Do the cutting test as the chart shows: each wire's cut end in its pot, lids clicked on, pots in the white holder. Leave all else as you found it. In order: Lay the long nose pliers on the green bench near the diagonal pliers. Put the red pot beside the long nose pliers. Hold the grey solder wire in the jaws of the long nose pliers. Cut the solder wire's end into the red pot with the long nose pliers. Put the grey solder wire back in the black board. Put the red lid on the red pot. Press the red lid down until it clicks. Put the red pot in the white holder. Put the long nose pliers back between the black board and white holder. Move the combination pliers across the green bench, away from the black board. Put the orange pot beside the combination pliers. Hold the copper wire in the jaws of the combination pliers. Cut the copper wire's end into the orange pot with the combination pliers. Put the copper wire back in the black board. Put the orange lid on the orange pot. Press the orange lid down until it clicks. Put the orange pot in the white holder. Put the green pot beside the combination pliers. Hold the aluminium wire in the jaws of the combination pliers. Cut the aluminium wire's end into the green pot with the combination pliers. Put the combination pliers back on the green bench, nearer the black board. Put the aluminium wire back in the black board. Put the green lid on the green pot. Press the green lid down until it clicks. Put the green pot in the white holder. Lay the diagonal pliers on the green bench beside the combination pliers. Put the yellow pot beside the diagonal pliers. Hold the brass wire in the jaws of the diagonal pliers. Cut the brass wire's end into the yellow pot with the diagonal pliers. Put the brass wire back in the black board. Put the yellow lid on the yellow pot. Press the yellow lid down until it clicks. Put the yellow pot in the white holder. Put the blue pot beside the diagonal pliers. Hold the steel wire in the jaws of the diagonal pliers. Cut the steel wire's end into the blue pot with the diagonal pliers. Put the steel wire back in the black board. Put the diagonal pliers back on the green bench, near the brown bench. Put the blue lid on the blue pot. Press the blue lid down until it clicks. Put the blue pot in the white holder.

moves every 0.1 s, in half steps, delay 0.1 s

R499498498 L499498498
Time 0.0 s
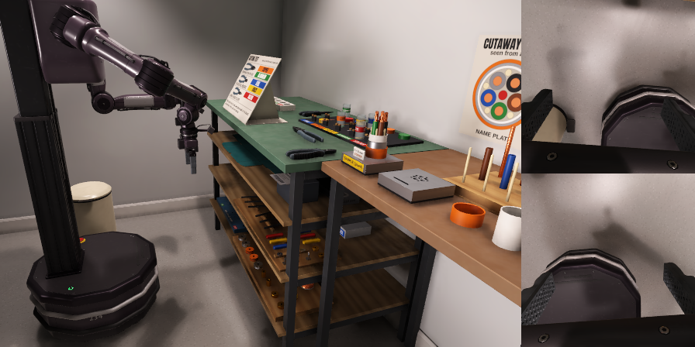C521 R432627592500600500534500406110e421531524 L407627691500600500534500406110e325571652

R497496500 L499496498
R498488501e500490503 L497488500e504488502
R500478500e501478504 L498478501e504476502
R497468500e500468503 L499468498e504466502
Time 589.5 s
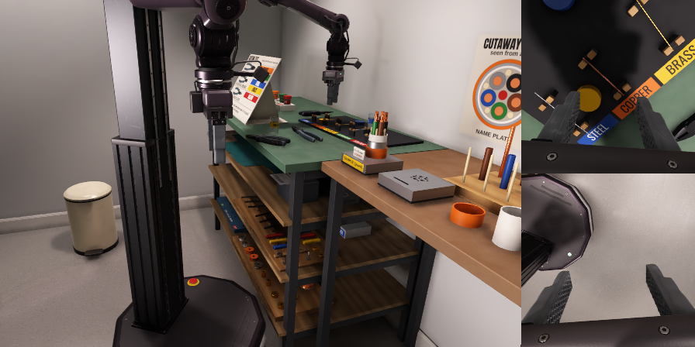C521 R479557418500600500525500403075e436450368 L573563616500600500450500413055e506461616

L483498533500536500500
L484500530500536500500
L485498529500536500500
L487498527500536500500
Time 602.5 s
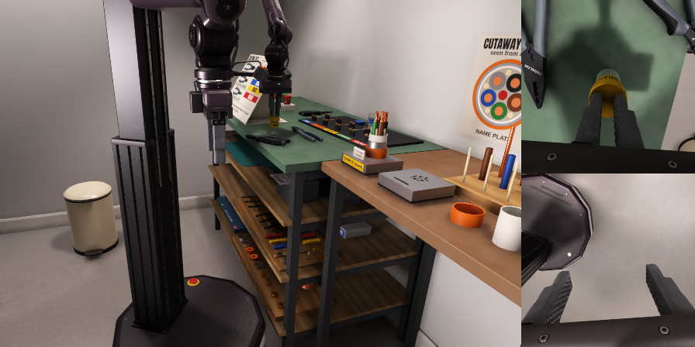C521 R479557417500600500525500403075e436450368 L514570584500600500405500468011e494438623

hold
hold
hold
hold
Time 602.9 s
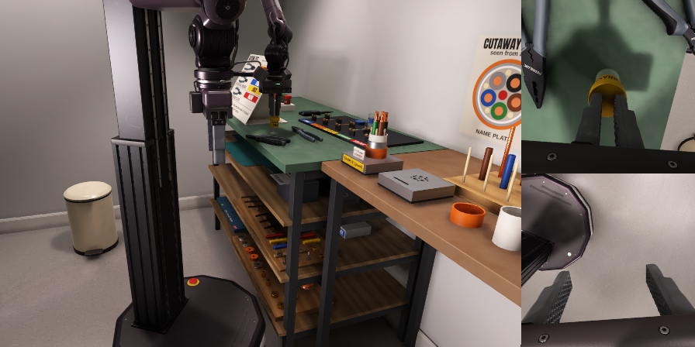C521 R479557417500600500525500403075e436450368 L514570584500600500405500468018e494438623

hold
hold
hold
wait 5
L498508501
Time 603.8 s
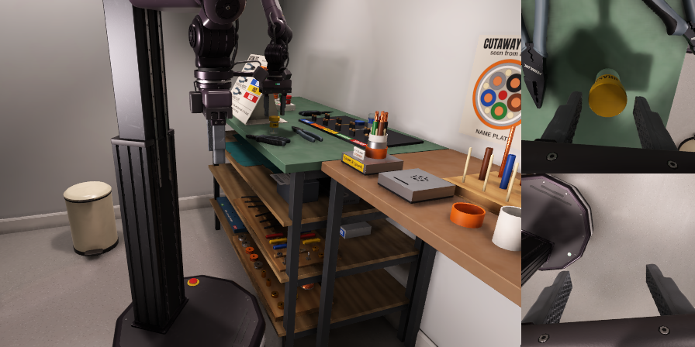C521 R479557417500600500525500403075e436450368 L514570584500600500405500468051e494437623

L498516501
L497518500
L499516498
hold
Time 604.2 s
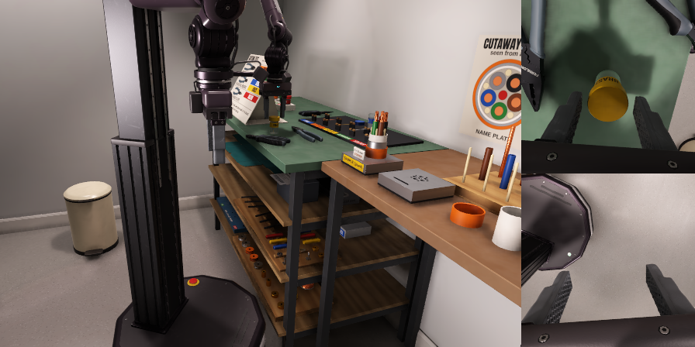C521 R479557417500600500525500403075e436450368 L514573584500600500405500468051e495440623

L497502500
hold
hold
L499498498500500500460
L500498500500500500460
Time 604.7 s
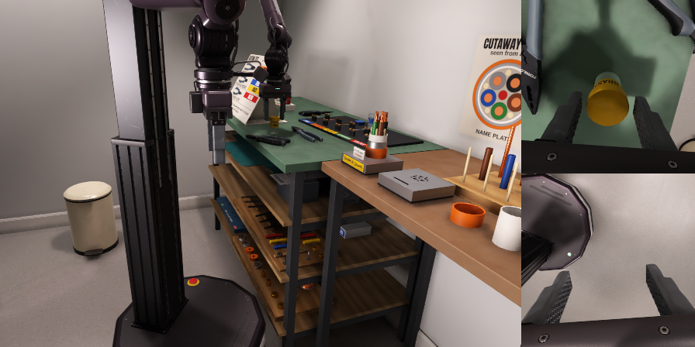C521 R479557417500600500525500403075e436450368 L514574584500600500405500468051e495441623

L500500500502500499460
L498500501502500499460
L497500500500500500490
L497500500500500500490
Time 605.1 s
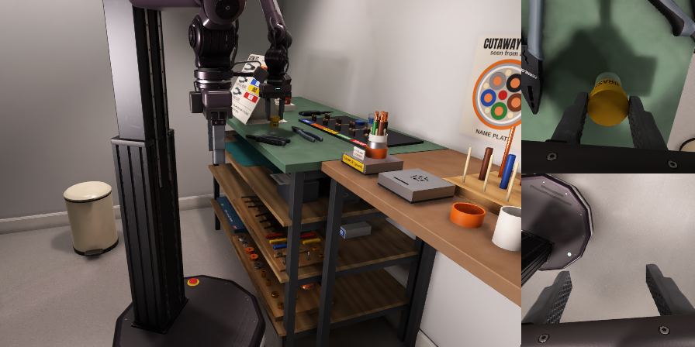C521 R479557417500600500525500403075e436450368 L514574584501600500405501468039e495441623

L497500500500500500490
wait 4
L497466500
L500430503
L506408510e475416498
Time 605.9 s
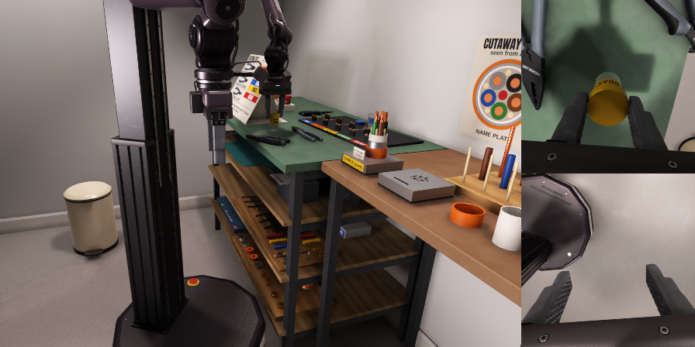C521 R479557417500600500525500403075e436450368 L514569584501600500405501468039e495439623

L513404521
L538430541500498500500
L565464557
L586486558
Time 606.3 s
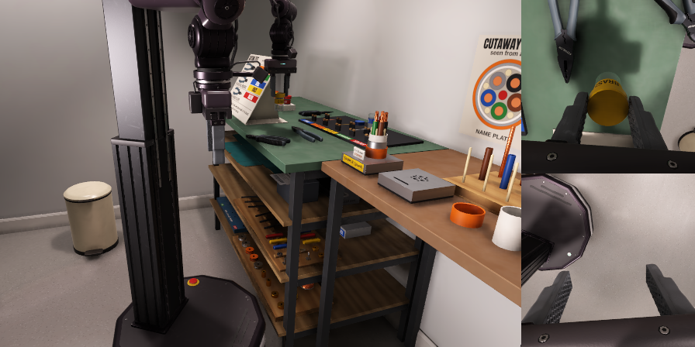C521 R479557417500600500525500403075e436450368 L520552591501600500406501467039e489422622

L594496551500498500500
L589498558
L577498571
L555498585
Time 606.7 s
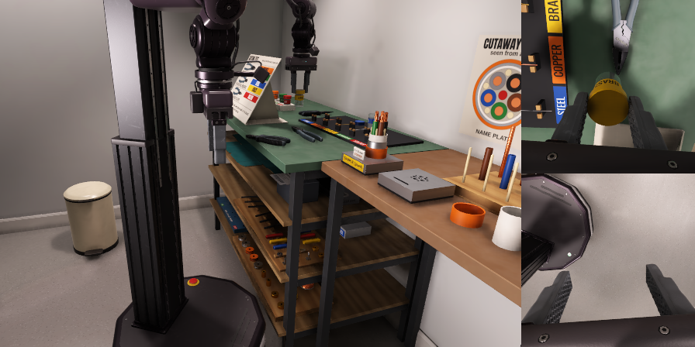C521 R479557417500600500525500403075e436450368 L541551604500600500406500466039e491427622

L533496596500498500500
L519496605
L515496606
L515496606
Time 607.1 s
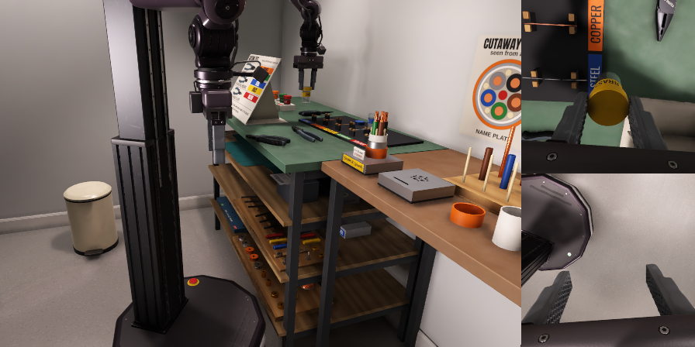C521 R479557417500600500525500403075e436450368 L548550626500600499406500465039e492430623

L515496603502498499500
L512498587
L508496570
L503496540
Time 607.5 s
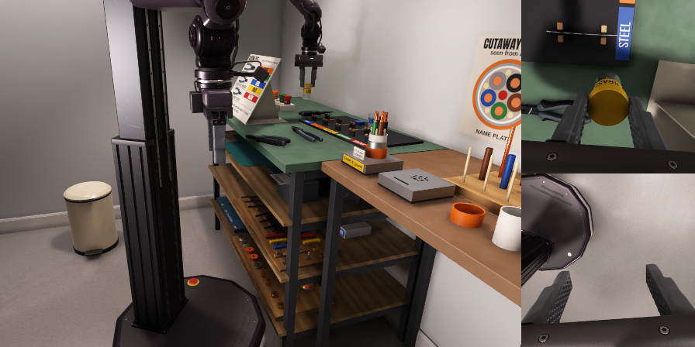C521 R479557418500600500525500403075e436450368 L551550647500600499407500464039e495435623

hold
hold
hold
hold
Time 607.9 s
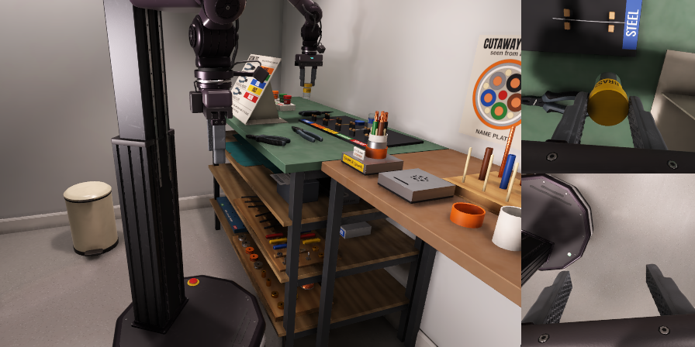C521 R479557417500600500525500403075e436450368 L552550650500600500407500464039e495438623

hold
B499502500
B494508500
B488516499
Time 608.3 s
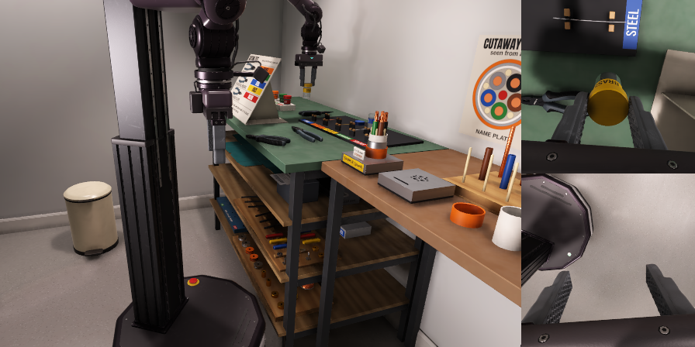C521 R479557418500600500525500403075e436450368 L552550651500600500407500464039e495438623

B482525498
B477533497
B472540497
B468545497
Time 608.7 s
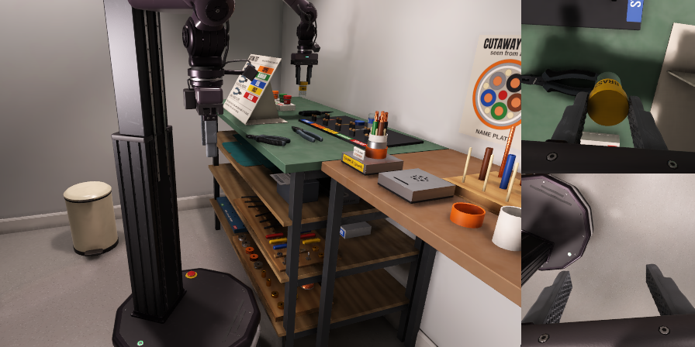C521 R473557431500600500525500403075e430450380 L547549663500600500406501465039e492437634

B465549497
B463552496
B462553496
B462553496
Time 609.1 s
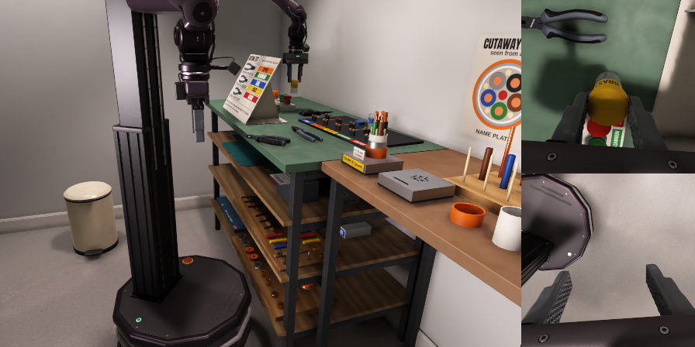C521 R463557457500600500524500403075e420450405 L540550689500600500406500466039e484437659

B463552497
B465550497
B468545497
B471540497
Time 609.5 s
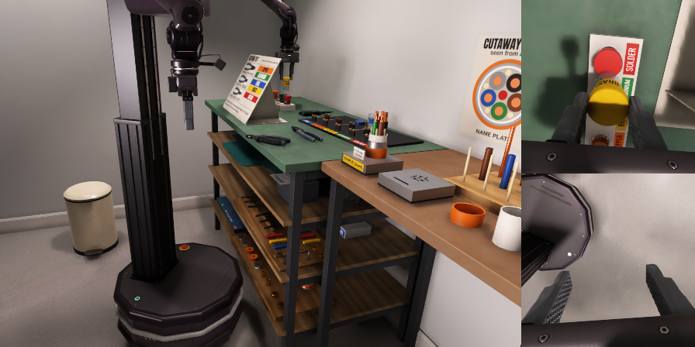C521 R453557484500600500523500403075e410450432 L532550714501600500406500467039e476438685

B476534497
B481527498
B487518499
B493510500
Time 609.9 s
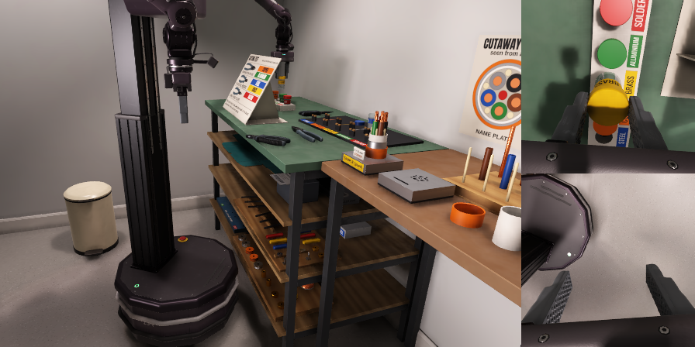C521 R447557500500600500522500402075e402450450 L528550730501600500405500468039e471437703

hold
hold
hold
hold
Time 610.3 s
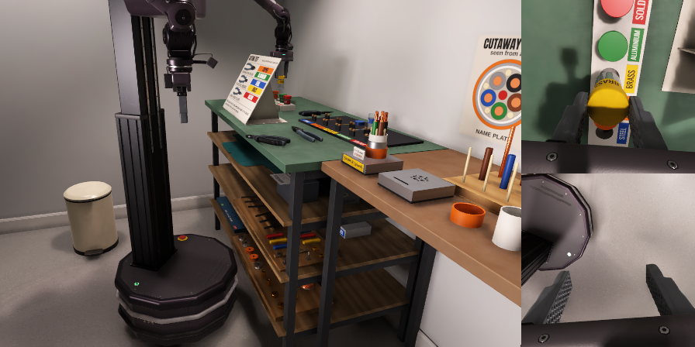C521 R446557500500600500522500402075e401450453 L528550730500600500405500468039e470437705

hold
hold
hold
hold
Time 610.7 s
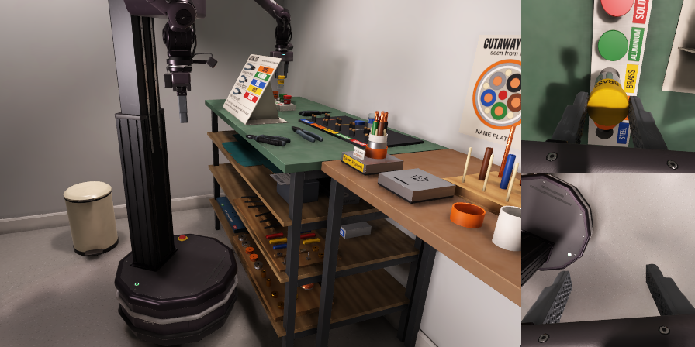C521 R446557501500600500522500402075e402450453 L527550731500600500405500468039e470438705

hold
L497496497
hold
hold
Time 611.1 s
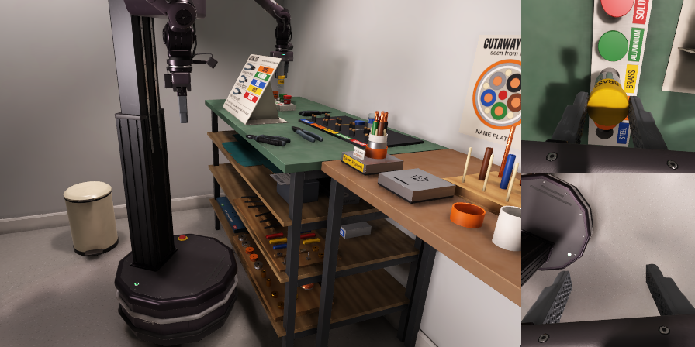C521 R446557501500600500522500402075e401450453 L527550731500600500405500468039e470437705

L492524507
L489550512
R497500500 L491556511
L492548509
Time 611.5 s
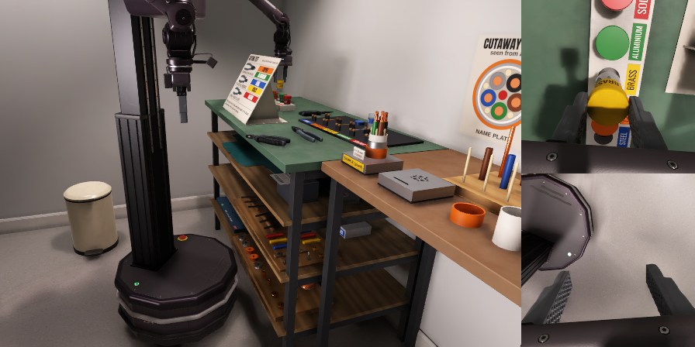C521 R446557501500600500522500402075e402450453 L526557733500600500405500468039e471442705

L493538504
L493528501
L494514500
hold
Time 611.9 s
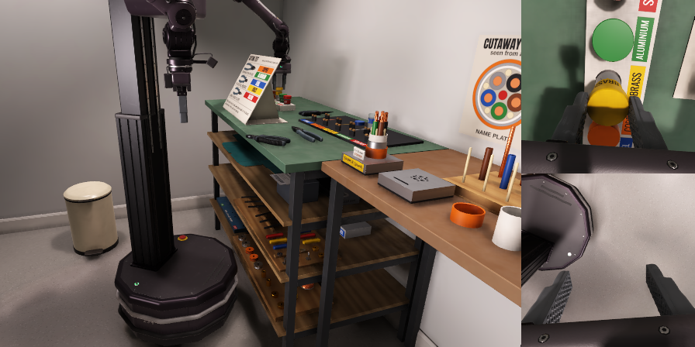C521 R446557501500600500522500402075e401450453 L525565734500600500405500468039e472450704

hold
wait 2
L500500497
L499502496
L497506497
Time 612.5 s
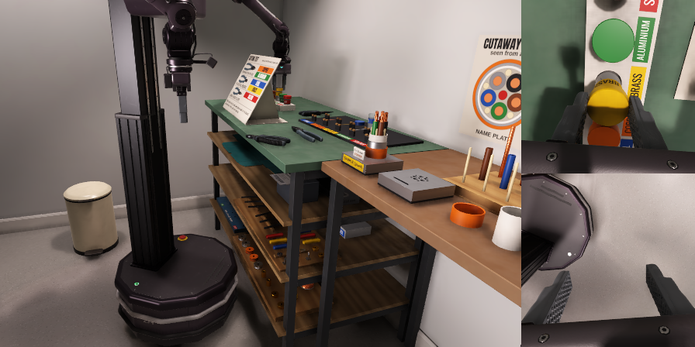C521 R446557501500600500522500402075e401450453 L526566734500600500405500468039e473451704

L497508500
L497506500
hold
L497498497
